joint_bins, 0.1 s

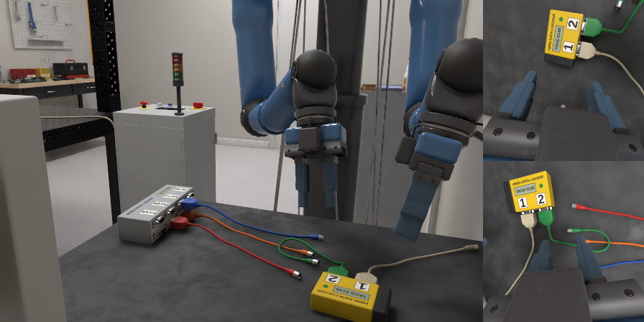R joints -33 10 110 -6 -97 40, 490 25 113, 37 12 -92, -12 -98 -17, 35. L joints 0 17 102 15 -104 -95, 573 160 122, 25 -24 -94, -95 14 -29, 73. Torso joints 731. Base. Camera 1115 93 346, -92 -29 -26, -31 95 1

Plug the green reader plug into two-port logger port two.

done
